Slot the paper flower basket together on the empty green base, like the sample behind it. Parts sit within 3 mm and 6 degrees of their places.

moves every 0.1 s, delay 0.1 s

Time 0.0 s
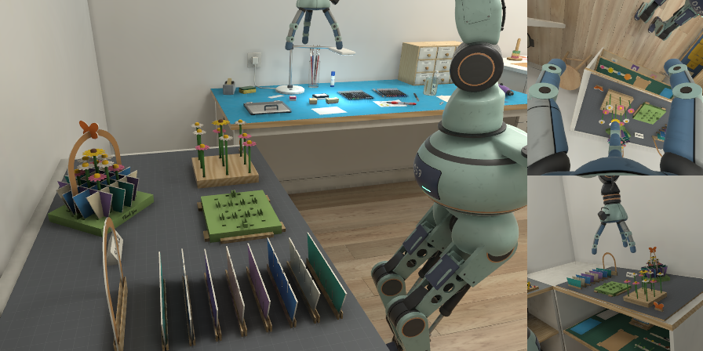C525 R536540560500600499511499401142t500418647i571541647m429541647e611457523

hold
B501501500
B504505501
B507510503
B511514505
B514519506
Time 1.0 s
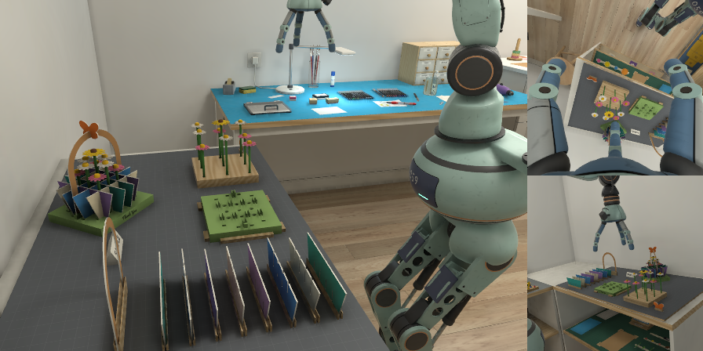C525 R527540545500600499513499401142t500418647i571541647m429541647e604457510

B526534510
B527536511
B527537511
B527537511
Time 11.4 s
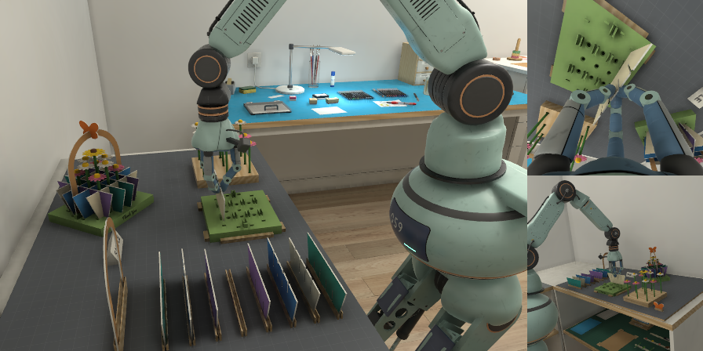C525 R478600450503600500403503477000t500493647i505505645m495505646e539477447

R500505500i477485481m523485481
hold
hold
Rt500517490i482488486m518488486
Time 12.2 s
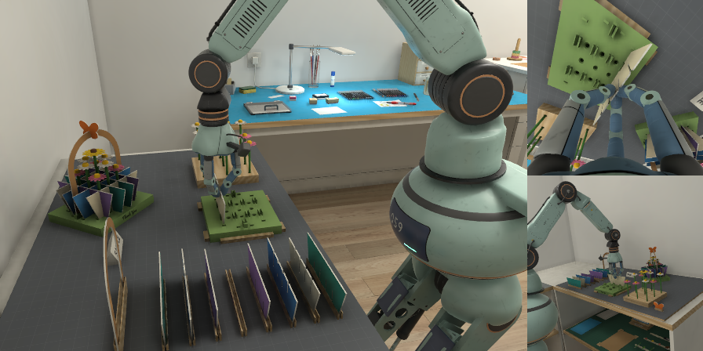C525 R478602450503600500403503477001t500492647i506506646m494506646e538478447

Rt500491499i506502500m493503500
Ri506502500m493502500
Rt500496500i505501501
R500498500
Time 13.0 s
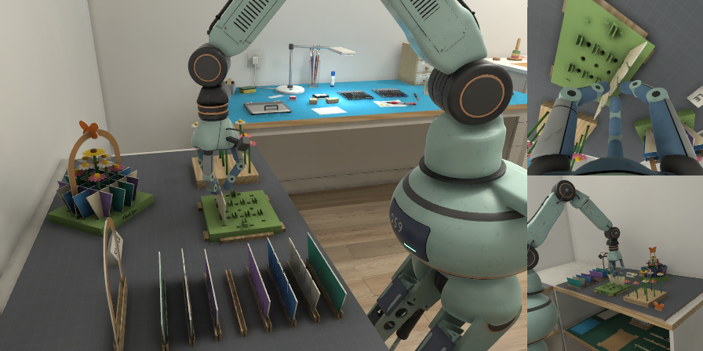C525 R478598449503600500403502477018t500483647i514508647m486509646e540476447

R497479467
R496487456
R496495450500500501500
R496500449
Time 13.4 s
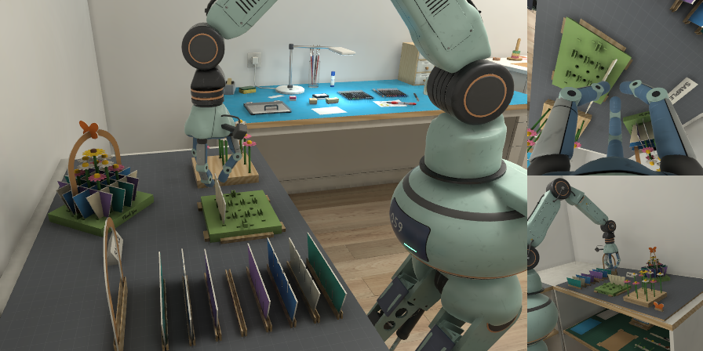C525 R477589436503600500403503477018t500483647i514508647m486509646e544473442

R496504449
R496506449499500501500
R496509450
R496510449
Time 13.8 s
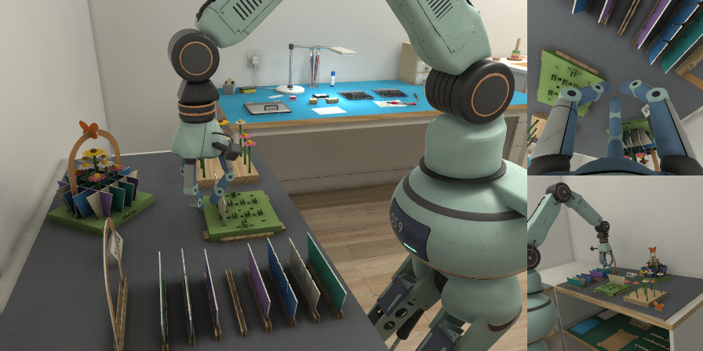C525 R474590414501600501403501477018t500483647i514508647m486509646e541477433

R497512449
R497513452499500501500
R497514457
R497514462
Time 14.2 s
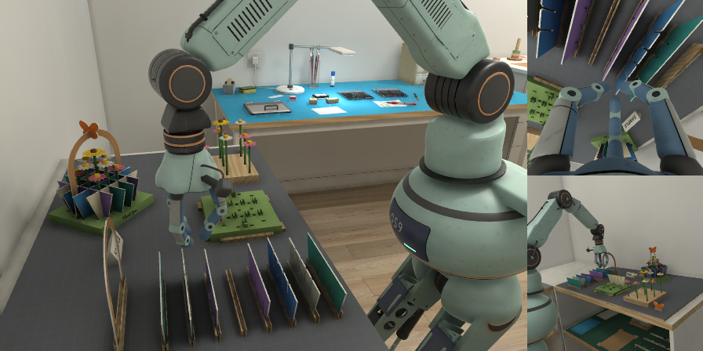C525 R472595392501600501403501477018t500483647i514508647m486509646e537484422

R498512474
R499510485
R499506494
hold
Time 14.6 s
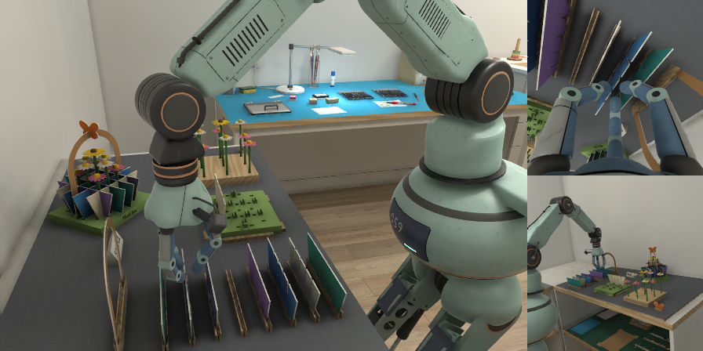C525 R471601379501600500403501477018t500483647i514508647m486509646e534491415

hold
hold
hold
R500506500
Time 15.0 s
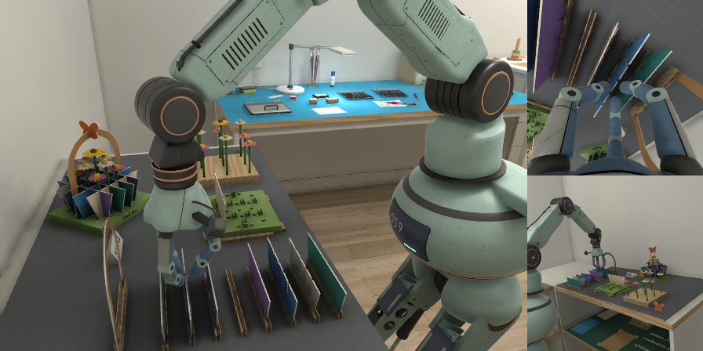C525 R471601379500600500403500477018t500483647i514508647m486509646e534491415

R500513500
R500514500
R500512500
R500506500
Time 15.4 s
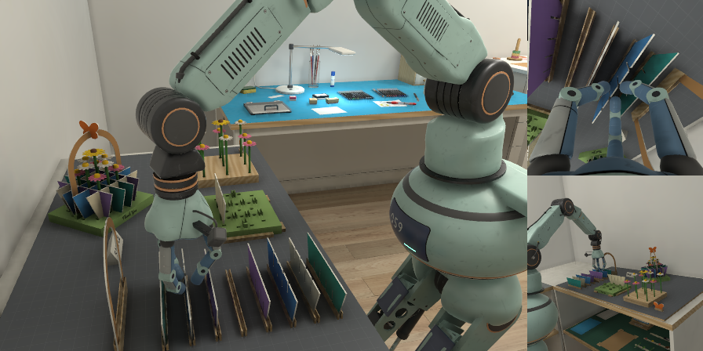C525 R471606379500600500403500477018t500483647i514508647m486509646e533493414

hold
R500500500
hold
Rt500505500i496497500m503498501
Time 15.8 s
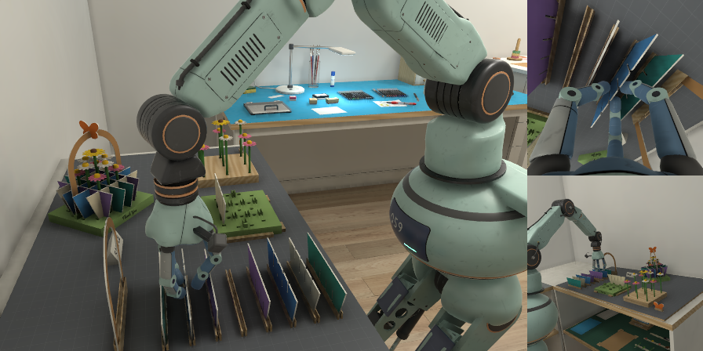C525 R471607379500600500403500477018t500483647i514508647m486509646e532494414

hold
Rt500505500i495497500m504497500
Rt500505500i495497500m505497500
Rt500505500i495498500m505497500
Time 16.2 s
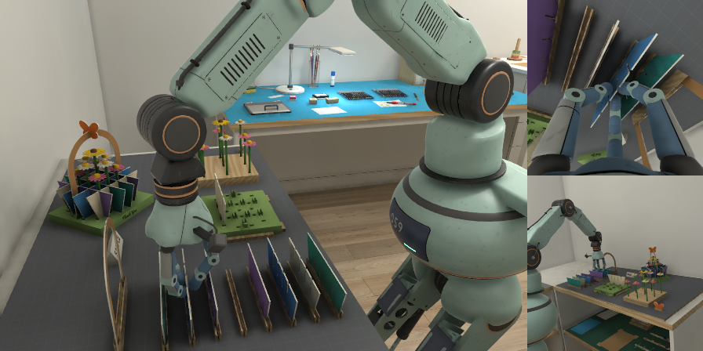C525 R471607379500600500403500477010t500487647i511506647m488507647e532494414

Rt500506500i495497500m505497500
Rt500500499i500500499m506497499
Rt500506497i493495496m507495496
Rt500514492i483489488m516490489
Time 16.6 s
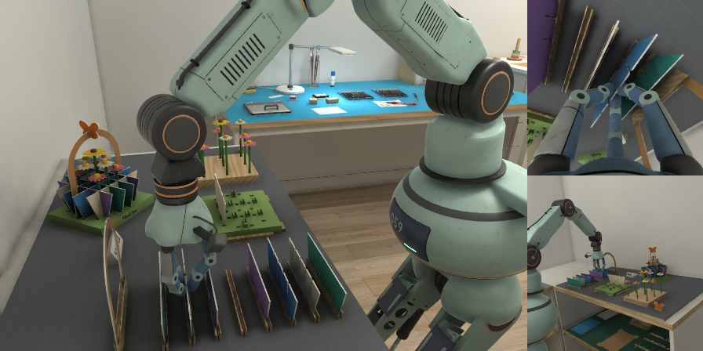C525 R471607379500600500403500477003t500490648i508505648m492505648e532494414

Rt500522487i475485480m522486481
R500499500t500522486i475484479m523485480
R500491501t500522486i475485479m523485480
R500481503m524485480
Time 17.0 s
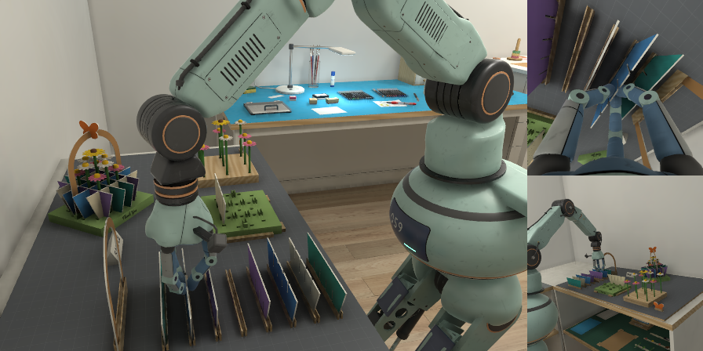C525 R471607379500600500403500477000t500492646i506504646m495504646e532494414

R502472511t500521487
R504468522
R505470533
R507475541
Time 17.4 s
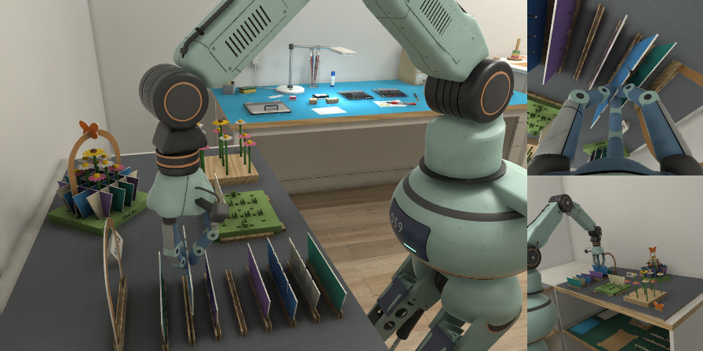C525 R472596384500600500403500477000t500492646i505504646m495504646e537486418

R508480546
R508483548
R508487549
R508490549
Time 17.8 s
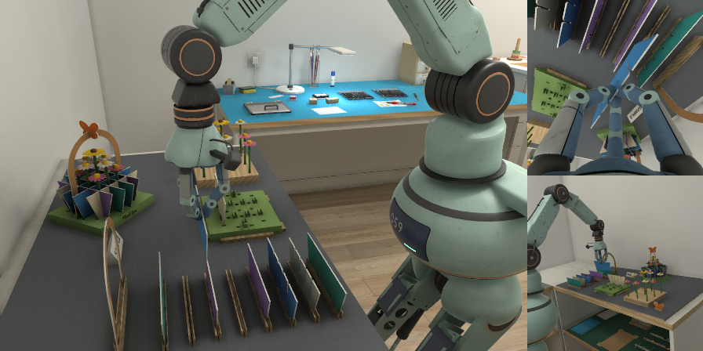C525 R476586403500600499403500477000t500492646i505504646m495504646e544476429

R508493550
R508496550
R509500550
R508504550
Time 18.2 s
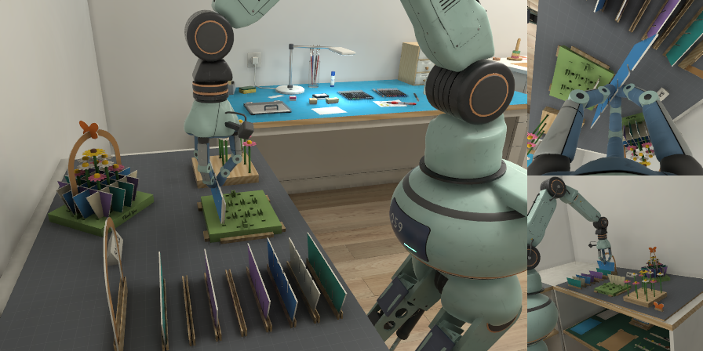C525 R480583425500600499403500477000t500492646i505504646m495504646e549470439

R508509548
R507516543
R506523533
R503526520
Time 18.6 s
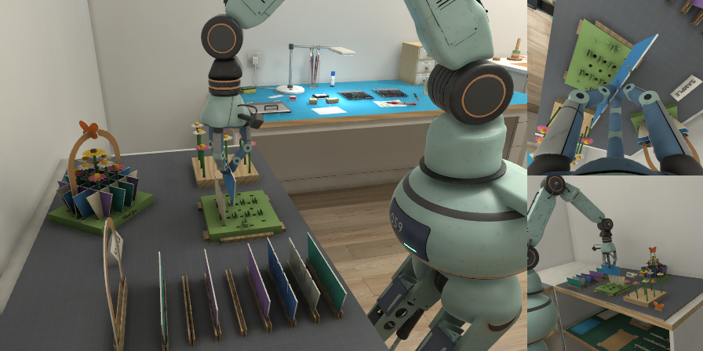C525 R484587446500600499403500477000t500492646i505504646m495504646e550468446

R501523508
R500518502
R500509500
hold
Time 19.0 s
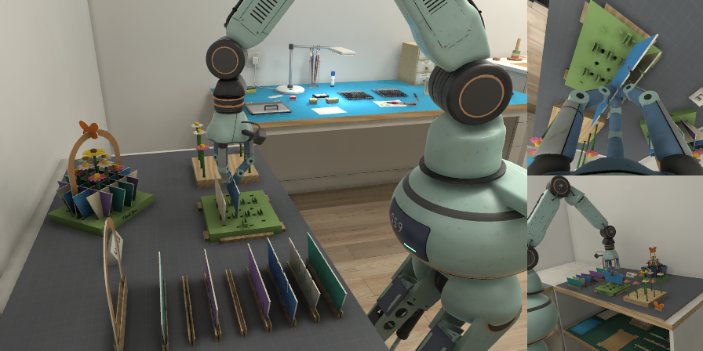C525 R485597451500600499403500477000t500492646i505504646m495504646e545472448

hold
hold
hold
hold
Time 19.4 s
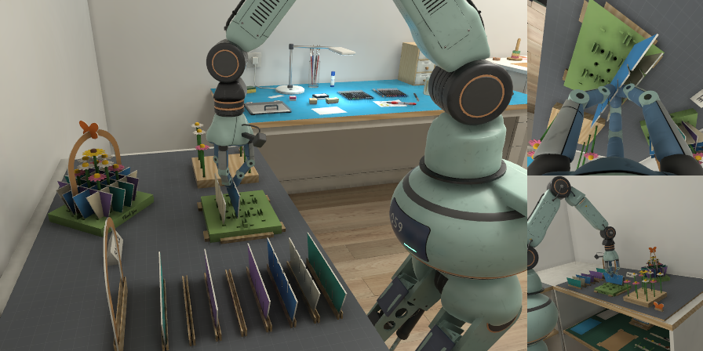C525 R485598451500600500403500477000t500492646i505504646m495504646e545472448

hold
R500503499
R500506498501500499500
R500508499
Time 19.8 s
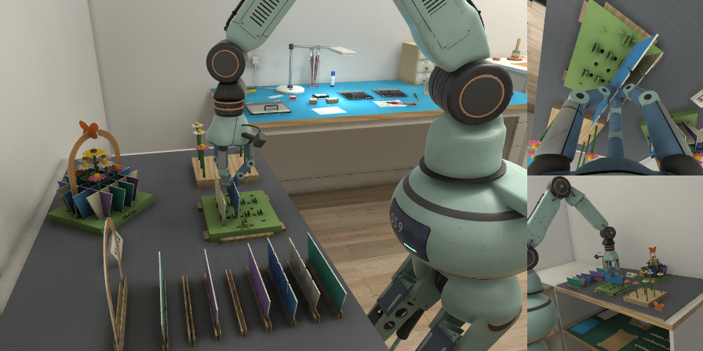C525 R485598451500600500403500477000t500492646i505504646m495504646e544472448

R500508500
R501507500
R500506500
R500504500
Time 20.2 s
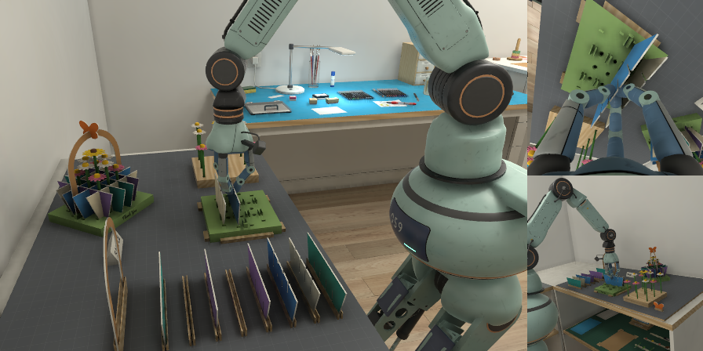C525 R485601451501600501403501477000t500492646i505504646m495504646e542474447

hold
hold
Rt500516491i481488486m519488486
Rt500506497i493496496m507496496
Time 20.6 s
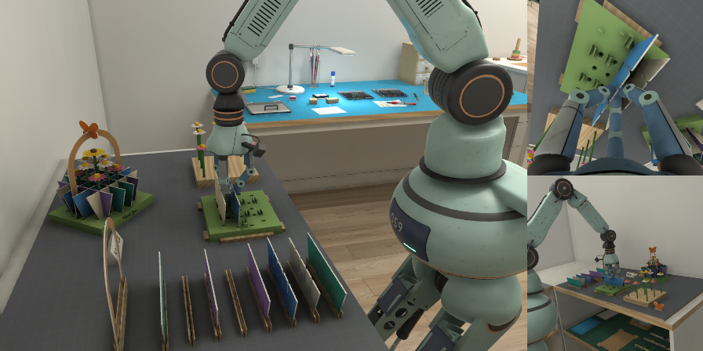C525 R485602451501600501403501477000t500492646i505504646m495504646e542474447

Rt500499500i501500500m499500500
Rt500497500i503501500m497501500
Rt500495500i504502500m496502500
Rt500492500i507503500m493503500
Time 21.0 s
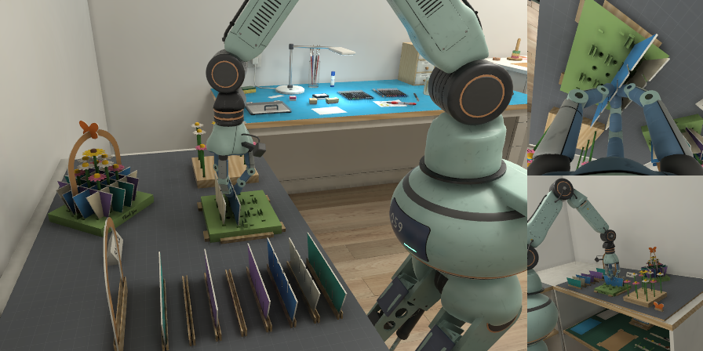C525 R485602451501600501403501477003t500489647i507505646m493505647e542474447

Rt500493499m493503500
Rt500497500
hold
hold
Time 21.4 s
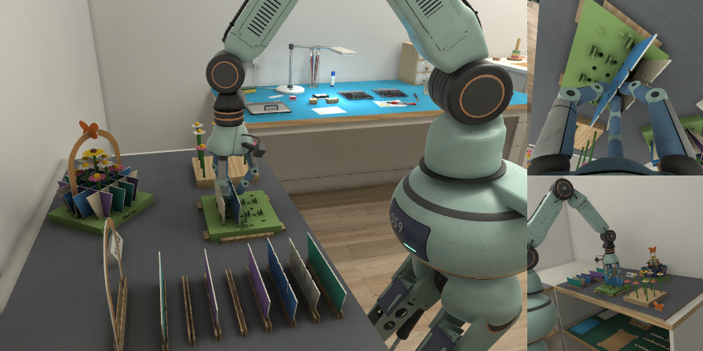C525 R485602451501600501403501477017t500482646i513508646m486508646e541474447

R500498500i501500500
R500490500
R501481498
R505478488
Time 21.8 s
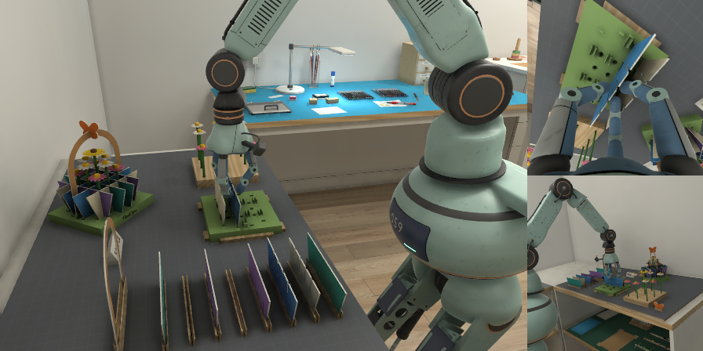C525 R485601451501600501403501477018t500483647i514508646m485509647e543473447

R509481476
R514488463
R518494454
R520499449499500500500
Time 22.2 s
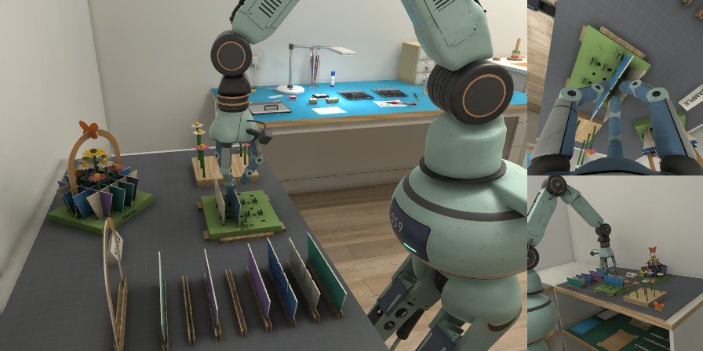C525 R488593441501600501403501477018t500483647i515508647m485509647e550469444

R520502449
R520504448
R519506449
R520508448499500500500
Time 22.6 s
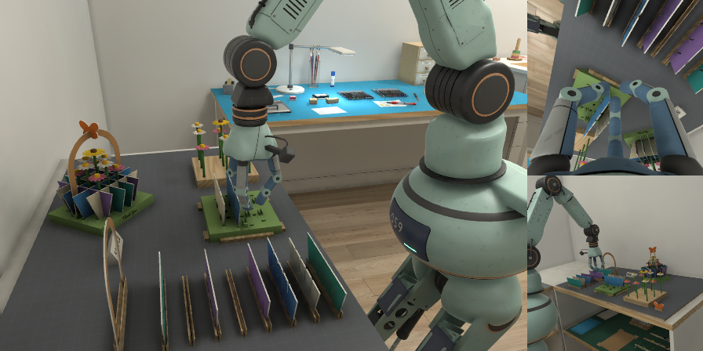C525 R497593418500600501403501477018t500483647i515508647m485509647e554467436

R520510450
R519511454
R515511460
R511511471
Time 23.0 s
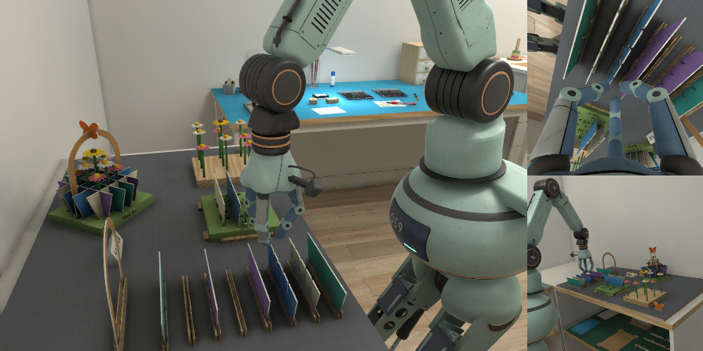C525 R505597397500600501403500477018t500483647i515508647m485509647e554469426

R507510483
R503506493
hold
R500500500
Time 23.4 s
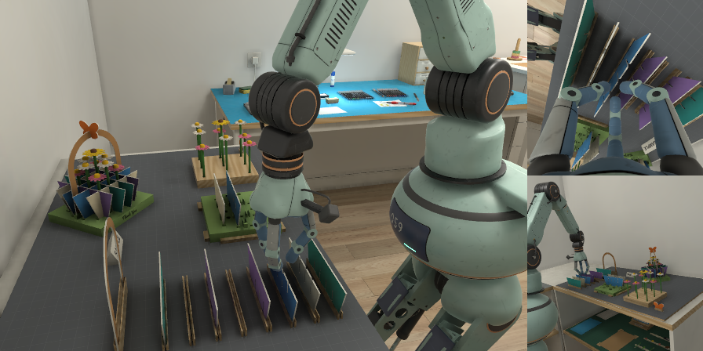C525 R508601388500600501403501477018t500483647i515508647m485509647e553472421

hold
hold
R500506500
R500513500
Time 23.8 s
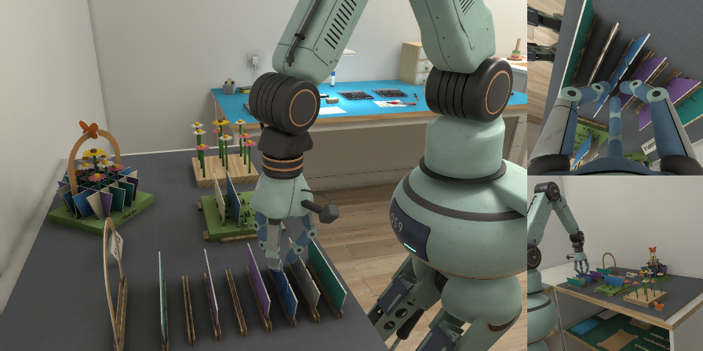C525 R508601388500600500403500477018t500483647i515508647m485509647e553472421

R500514500
R500511500
R500506500
R500502500
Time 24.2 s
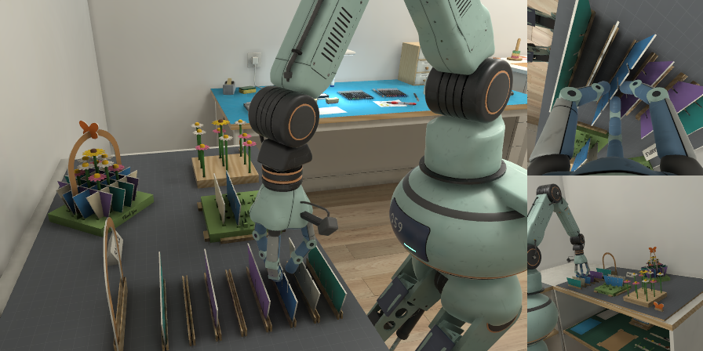C525 R508607388501600500403501477018t500483647i515508647m485509647e550475419

hold
hold
Rt500505500i496498500m504497500
hold
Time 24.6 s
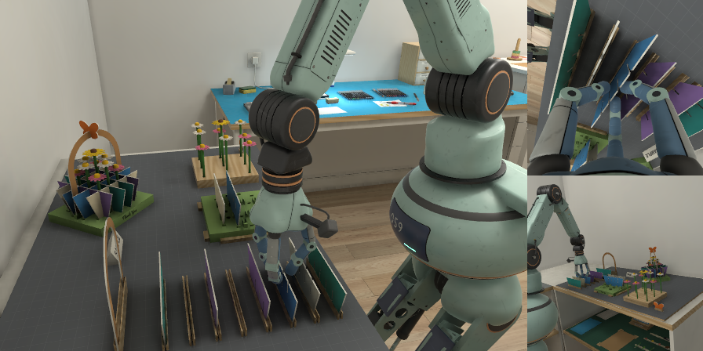C525 R508607388500600500403500477018t500483647i515508647m485509647e550475419

Rt500506500i496498500m504497500
Rt500506500i495497500m505498500
Rt500505500m505498500
Rt500502500i495497500m505497500
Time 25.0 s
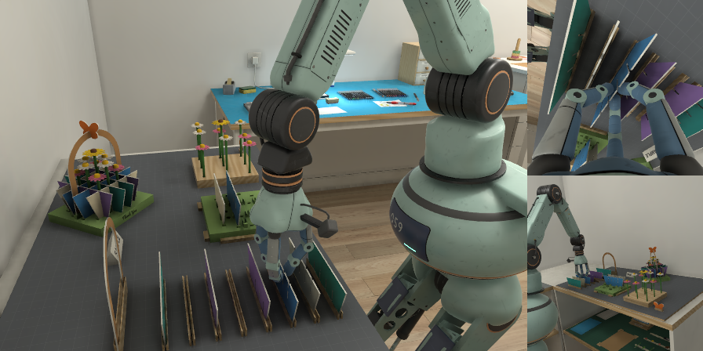C525 R508607388500600500403500477007t500489647i510506647m490506647e550475419

Rt500500499i500500499m505496499
Rt500506497i494496496m505496496
Rt500515492i485491490m514491490
Rt500522487i477486482m522486481
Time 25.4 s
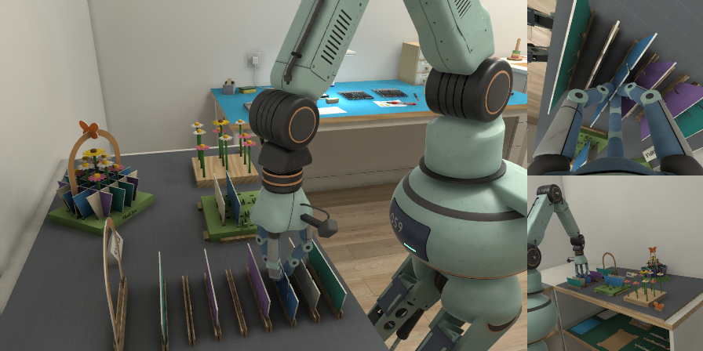C525 R508607388500600500403500477002t500490647i508505646m494505647e550475419

R500496501t500522486i476485480m524485479
R499487502i477485481m524485480
R497483510t500521487m523485481
R493484524
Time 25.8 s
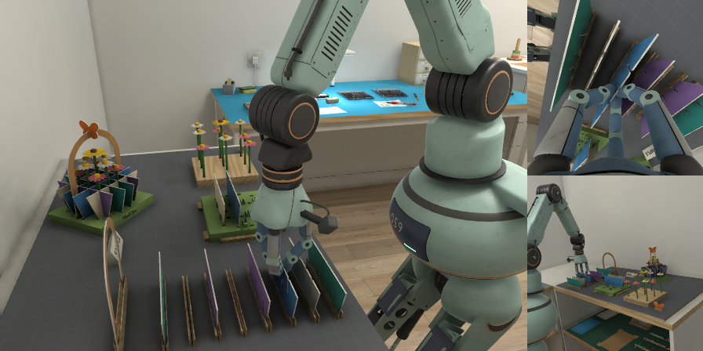C525 R508605388500600500403501477000t500492646i505504645m495504645e551474420

R490488537
R487490545
R486492548
R486493551
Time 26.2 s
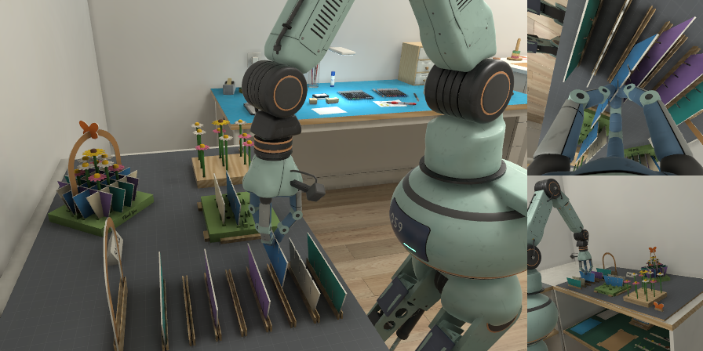C525 R504599402500600500403500477000t500492646i505504645m495504645e553469429

R487495550
R486496551
R486497550
R485498552
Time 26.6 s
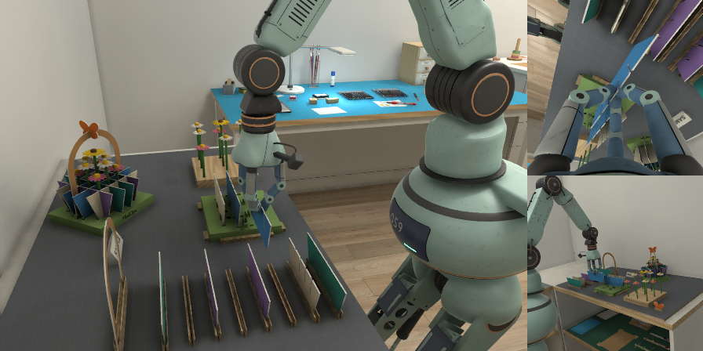C525 R499596425501600499403500477000t500492646i505504645m495504645e553467438

R486499549
R488501544
R491504535
R494506522
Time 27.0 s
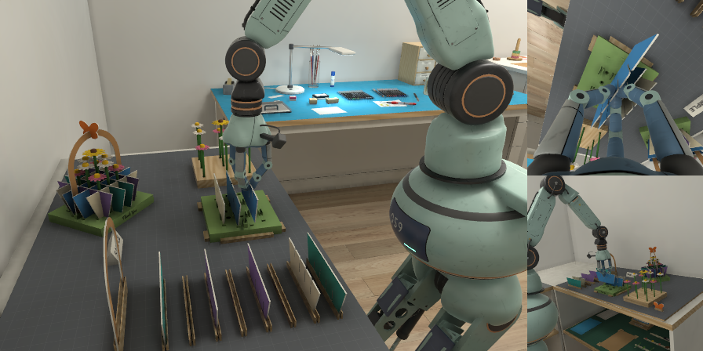C525 R493596446501600499403500477000t500492646i505504645m495504645e551468446

R496505511
R498502504
hold
hold
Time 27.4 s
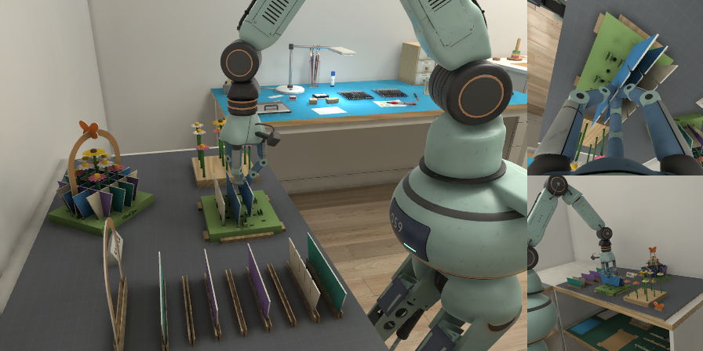C525 R491598453500600499403500477000t500492646i505504645m495504645e548469448

hold
hold
hold
hold
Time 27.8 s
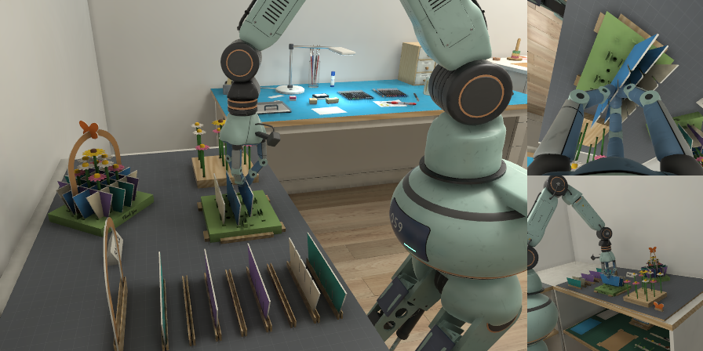C525 R491598453500600500403500477000t500492646i505504645m495504645e548469448

R501503500
R501506499500499499500
R500507499500499498500
R500507500
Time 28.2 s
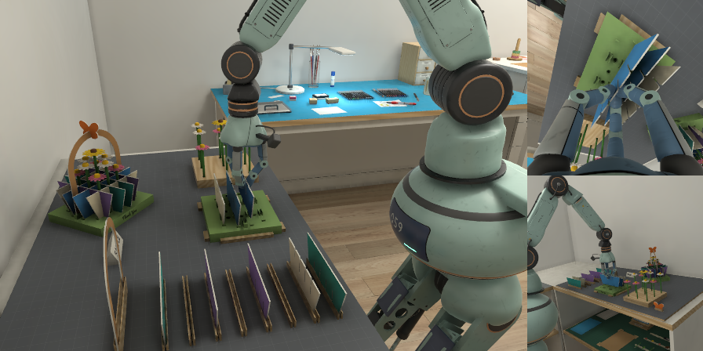C525 R492599453501600500403501477000t500492646i505504645m495504645e547470448

R500507500
R500507500
R500504500
hold
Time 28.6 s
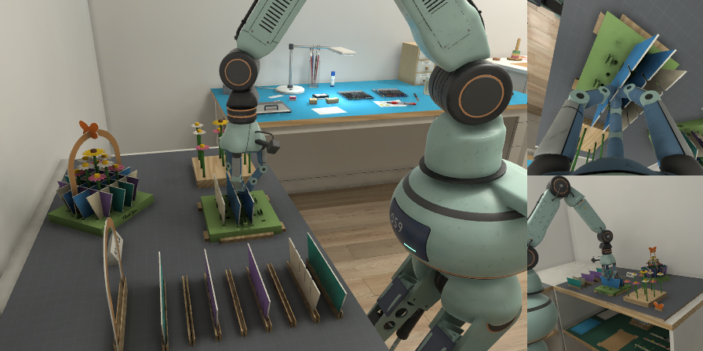C525 R492602453502600500403502476000t500492646i505504645m495504646e545472448

hold
Rt500511495i488492492m513492492
Rt500501500i499500500m501500500
Rt500498500i502501500m498501500
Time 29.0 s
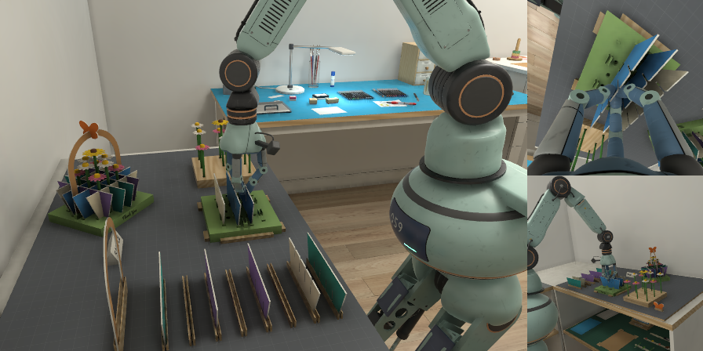C525 R492602453502600500403502476000t500492646i505505645m495504646e545472448

Rt500496499i503502499m497502499
Rt500493499i506502500m494503500
Rt500492499i506502500m494502500
Rt500495500i505502501m495502501
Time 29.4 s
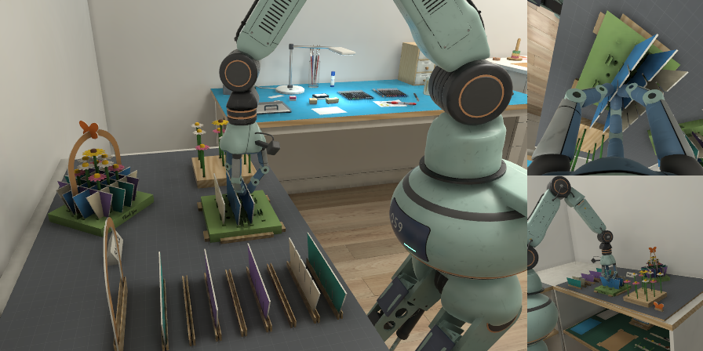C525 R492602453502600500403502476007t500487646i509507645m491507646e545472448

Ri503501501m497501501
R500495500t500500501
R500485500
R503479493t500501500i501500500m499500500
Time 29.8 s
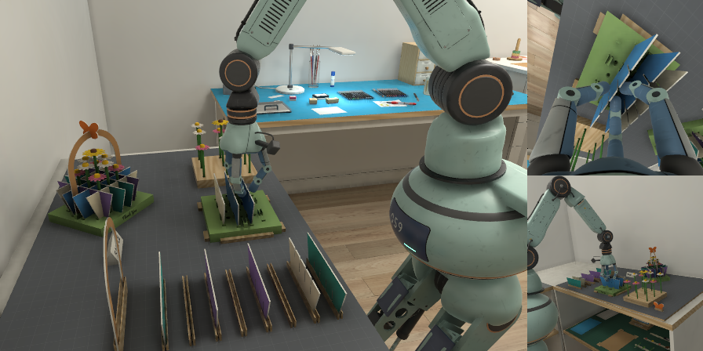C525 R492602453502600500403502476017t500482646i513508646m487509647e545471448

R508479482
R513485469
R518491458500500501500
R521496452
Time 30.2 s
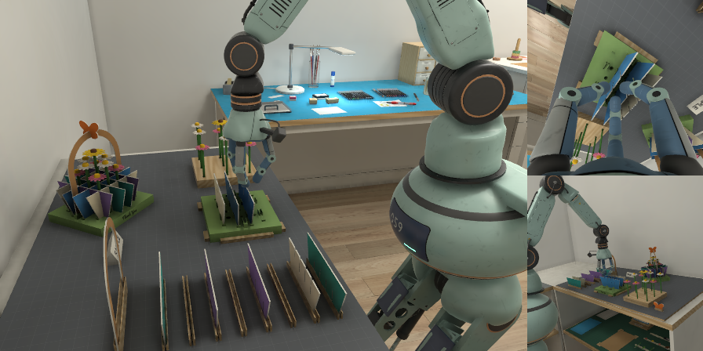C525 R495593445502600500403502476017t500483646i514508646m486509647e553467445

R522500450
R522503449
R522505449
R521507450499501500500
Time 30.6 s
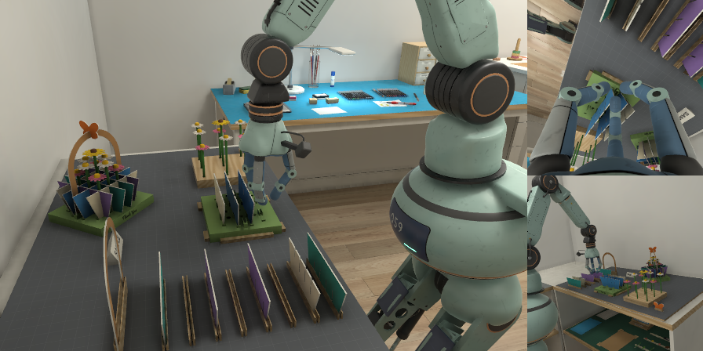C525 R504593423501600501403501476017t500483646i514508646m486509647e558464438

R521509450
R521511452499500500500
R519512456
R514511465
